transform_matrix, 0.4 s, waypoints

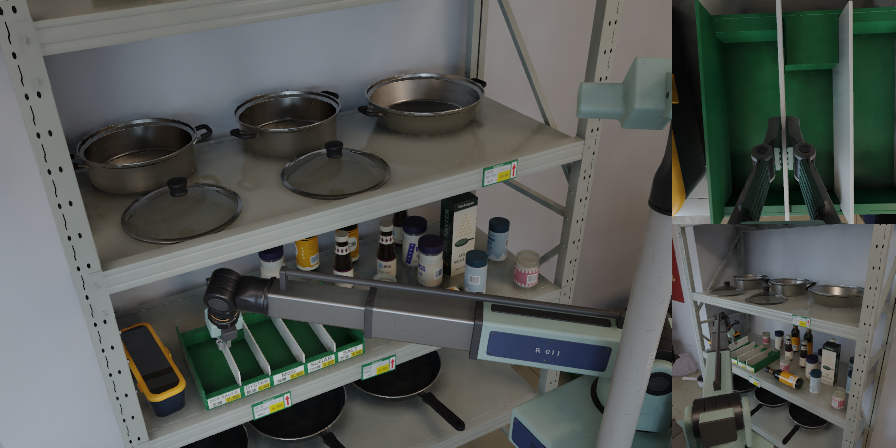R 651 647 78, 41 0 -91, -1 -100 0, 3. Base. Camera -533 889 1075, 78 -36 -51, -44 -89 -5
matrix: 0.913 -0.015 0.408 0.651 -0.014 -1.000 -0.003 0.647 0.408 -0.003 -0.913 0.078; gripper: 0.003
base: 0.000 0.000 0.000

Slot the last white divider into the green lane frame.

matrix: 0.931 -0.015 0.364 0.652 -0.013 -1.000 -0.009 0.647 0.364 0.004 -0.931 0.065; gripper: 0.000
